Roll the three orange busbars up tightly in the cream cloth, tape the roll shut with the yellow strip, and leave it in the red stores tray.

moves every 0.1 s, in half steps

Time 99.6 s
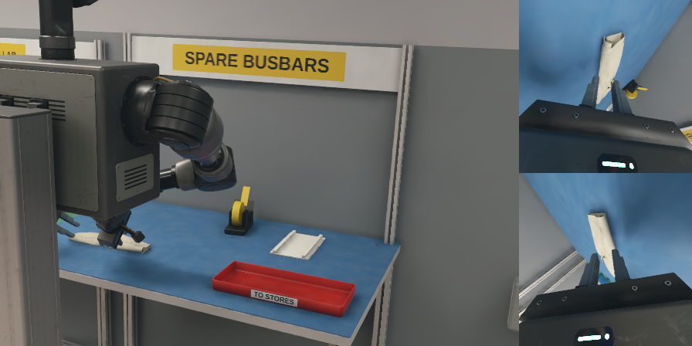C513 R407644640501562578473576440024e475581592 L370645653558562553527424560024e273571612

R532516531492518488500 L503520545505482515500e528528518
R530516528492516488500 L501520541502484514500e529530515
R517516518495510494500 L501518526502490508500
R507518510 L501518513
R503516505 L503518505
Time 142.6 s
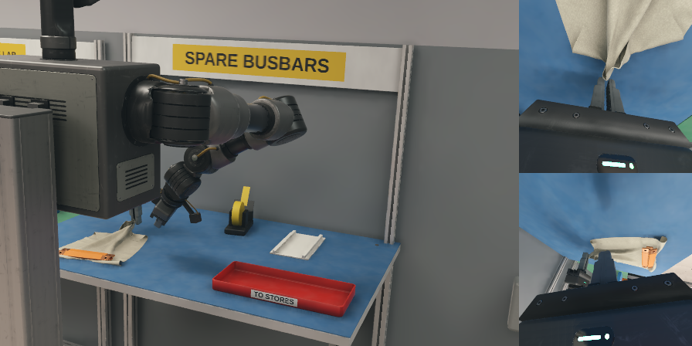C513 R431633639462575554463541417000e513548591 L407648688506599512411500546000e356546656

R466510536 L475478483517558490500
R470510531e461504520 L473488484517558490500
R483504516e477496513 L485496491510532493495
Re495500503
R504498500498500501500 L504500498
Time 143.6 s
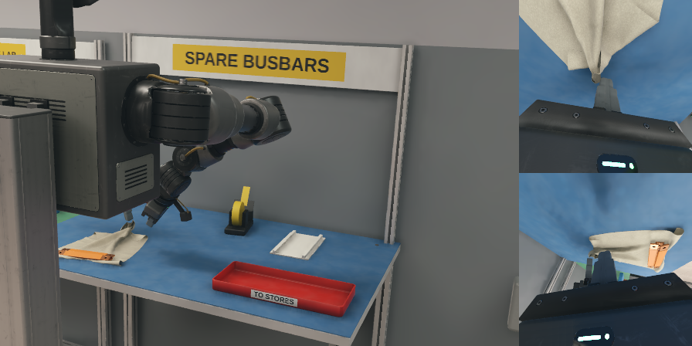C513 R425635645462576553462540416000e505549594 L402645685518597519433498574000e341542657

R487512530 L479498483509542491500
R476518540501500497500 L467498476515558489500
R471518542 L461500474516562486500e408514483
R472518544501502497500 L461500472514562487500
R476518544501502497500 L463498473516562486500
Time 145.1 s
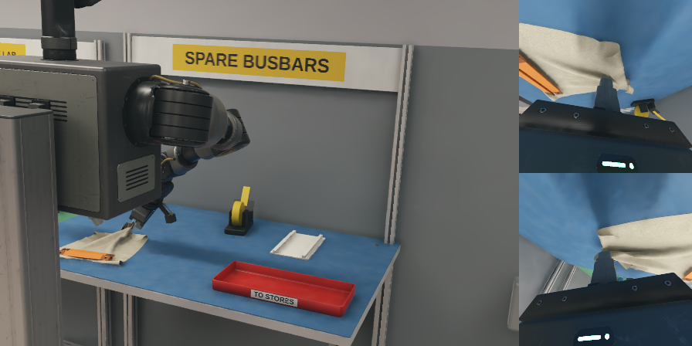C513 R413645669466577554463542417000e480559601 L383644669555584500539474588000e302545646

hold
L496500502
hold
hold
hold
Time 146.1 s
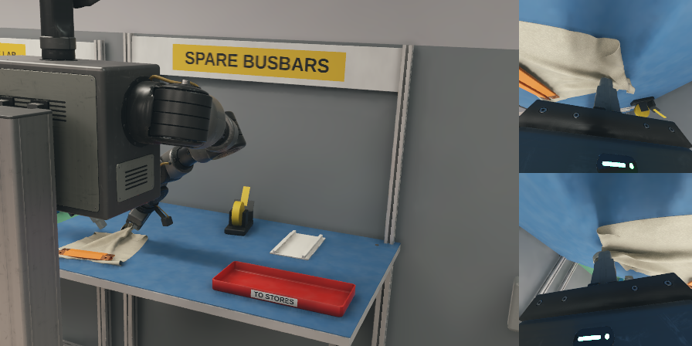C513 R410647670469573561465551421000e477561600 L387647669557582505539467586000e304549647

R495526503 L510528498504500498500
R501522502 L501522502
R500518500 L501518502
R500512500 L500512500
R500508500 L502506499
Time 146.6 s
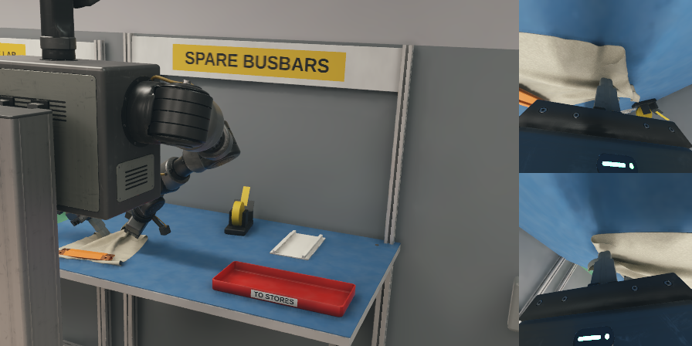C513 R409653671470572563466553423000e474566599 L388653669557582507539466586000e306553647

L502504499
R501502502
R501502502 L500502500
L501502502
R500502500 L501502502
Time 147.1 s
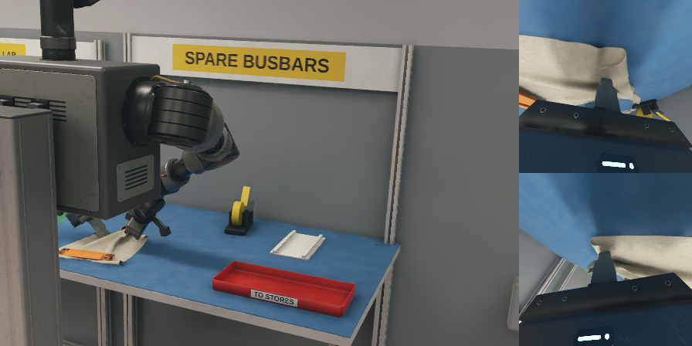C513 R409654671470572563466553423000e474567599 L389654669557582507539466585000e306554647

R503502501 L499502503
R506502504 L497502508
R510502507 L494502516
R516502510 L488502527
R522502514 L482502537
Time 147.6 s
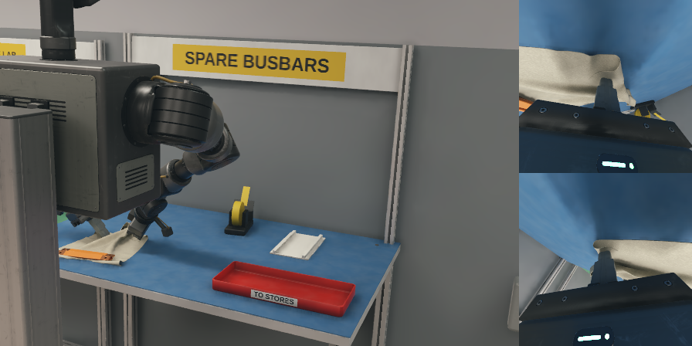C513 R411654673470572563466553423000e474567599 L387655673558581507539466585000e307554647

R523500516 L480500542
R523500516 L478496543
R525500517 L478496543
R525500515 L478496543
R525502517 L479498545
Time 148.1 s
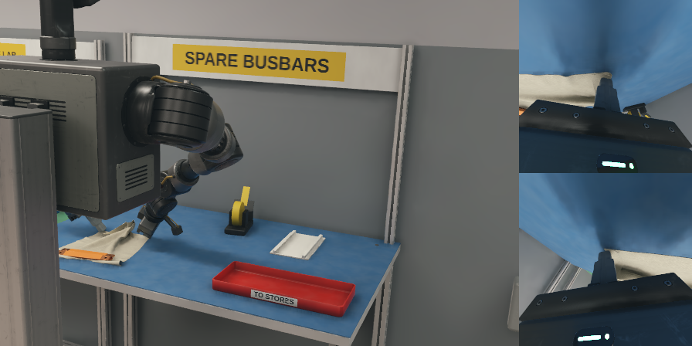C513 R418655677470572563466553423000e476568598 L381654684558582507539466585000e307554648

R525502517 L481500544
R525500515 L483502543
R524500513 L483502543
R519500513 L482500537
R516500510 L486500531
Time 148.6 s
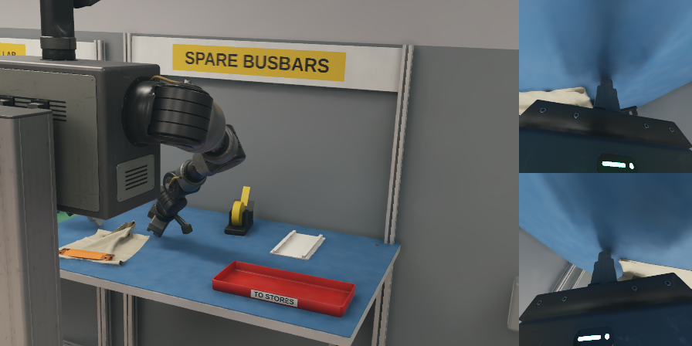C513 R424655681470572563466553423000e478568598 L377655695558582507539466585000e311555649

R512500508 L489500525
R511500506 L492500517
R506500504 L495500509
hold
hold
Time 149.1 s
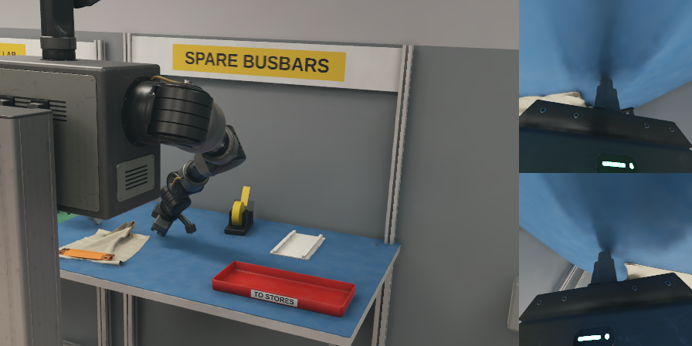C513 R426655683470572563466553423000e478569598 L374655700558582507539466585000e313556649

hold
R499496498 L501496497
R497478495 L503476492
R496460491e528480503 L505456482499498498500
R483462482 L514462458
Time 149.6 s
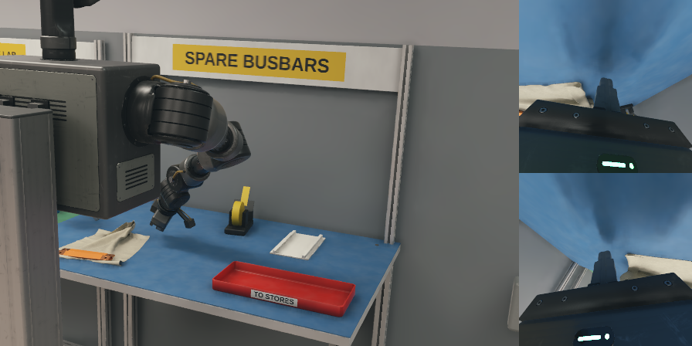C513 R425650682470572563465553423000e481566598 L375649697558581507538465586000e310552649

R466476474 L522482437
R454490468498500501500 L525496429
R451498470 L522500433
R463510477 L517510446
R478516486 L514516463
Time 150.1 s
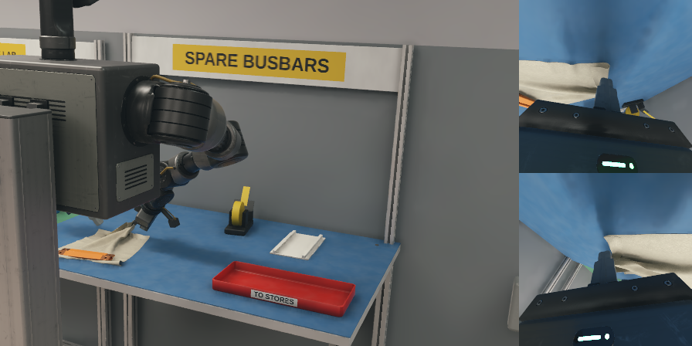C513 R415648675470572562465553422000e480566599 L380648682558581507538465586000e302551646

R490512492 L509512481
L504504494
hold
R500500500
hold
hold
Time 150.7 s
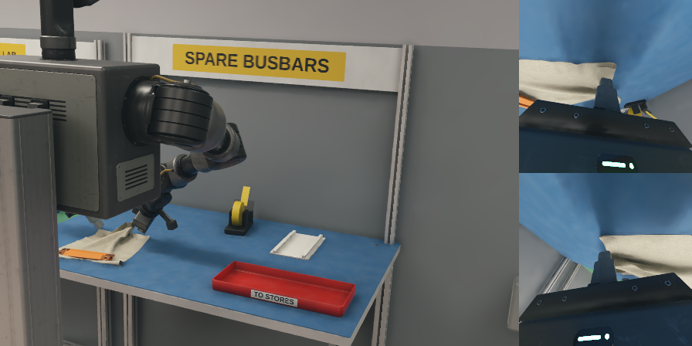C513 R414650674470572562465553422000e479567598 L381650679558581507538466586000e302552646

L502498499
L504498500
hold
hold
hold
R499512503 L511512499e517502508
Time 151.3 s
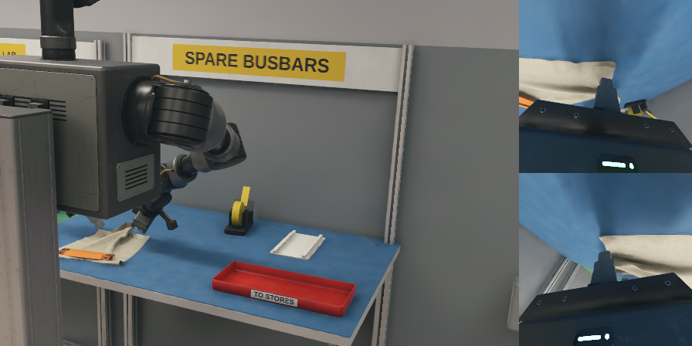C513 R414650674470572562465553422000e479567598 L382650679558581507538466586000e303552646

R501524506 L522524499
R500524504 L517524499
R501514502 L506516499
R499508498 L500508500
R497506497 L497504499
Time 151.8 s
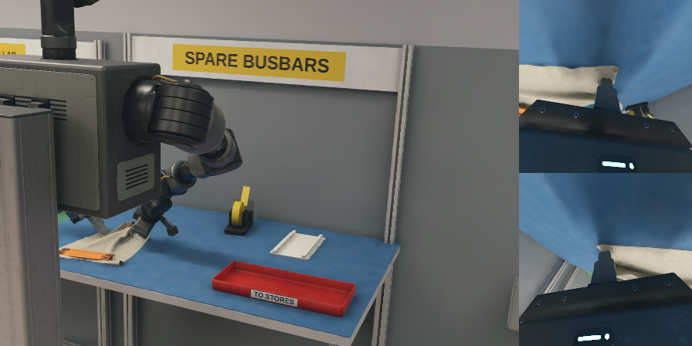C513 R414655675470572562465553422000e476570597 L385655679558581507538466586000e307554647

hold
R500502500
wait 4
L500504500
R503504501
hold
R501504502500500500500
hold
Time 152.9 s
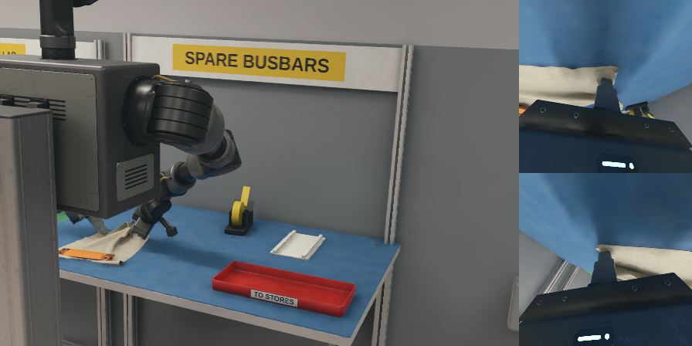C513 R413655675470572563465553423000e476571597 L385655679558581507538465586000e307555647

R503504501 L499506503
R503504503 L498506505
R507504506 L497504508
R510504508 L494504516
R516504510 L491504524
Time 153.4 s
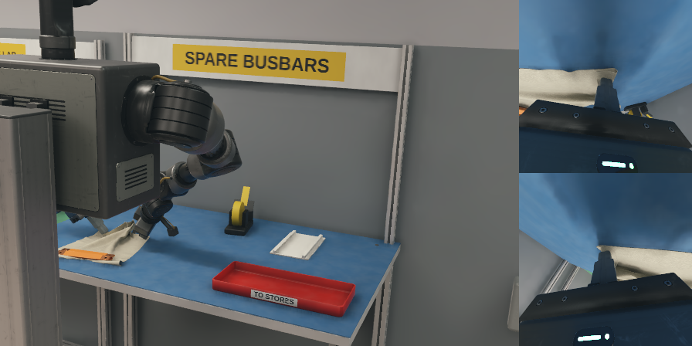C513 R414655676469572563465553423000e476571597 L384655681558581507538465586000e307555647

R518502511 L488502527
R521500512 L487502530
R520500510 L488500532
R520498510 L488498532
R518498511 L488498532
